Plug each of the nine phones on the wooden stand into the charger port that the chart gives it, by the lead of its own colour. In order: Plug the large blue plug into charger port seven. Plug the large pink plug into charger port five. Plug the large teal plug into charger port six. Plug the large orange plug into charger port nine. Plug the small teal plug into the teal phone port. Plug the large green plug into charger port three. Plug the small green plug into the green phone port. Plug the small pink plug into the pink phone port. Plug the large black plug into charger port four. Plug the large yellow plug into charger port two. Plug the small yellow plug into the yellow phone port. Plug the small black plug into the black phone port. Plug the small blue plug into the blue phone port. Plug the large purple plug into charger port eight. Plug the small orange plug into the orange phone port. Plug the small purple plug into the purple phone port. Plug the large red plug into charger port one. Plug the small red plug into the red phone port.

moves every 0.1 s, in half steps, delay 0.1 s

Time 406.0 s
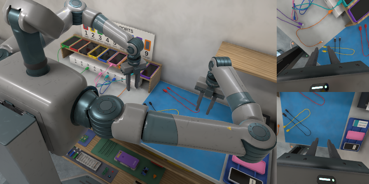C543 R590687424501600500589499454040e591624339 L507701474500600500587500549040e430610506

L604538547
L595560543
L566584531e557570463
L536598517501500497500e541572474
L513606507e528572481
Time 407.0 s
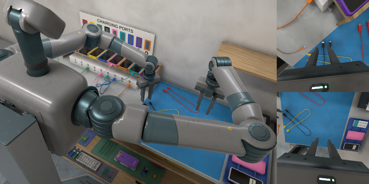C543 R590687424500600500589499454040e591624339 L527733483500600499587501549040e448636495

hold
hold
hold
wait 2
L499512498500504500492
L500528496500508500485
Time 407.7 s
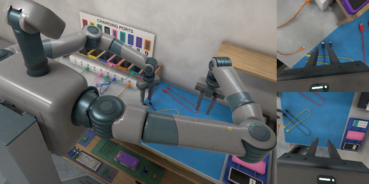C543 R590687424500600500589499454040e591624339 L527734483500600500587500548040e448637495

L502542495500510500500
L502544495500508500500
L500540496500506500500
L498530496e507520487
hold
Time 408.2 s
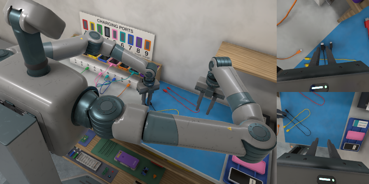C543 R590687424500600500589499454040e591624339 L528743482499600499590501543025e449643493

L497506499
hold
hold
hold
L497498499502500499490
hold
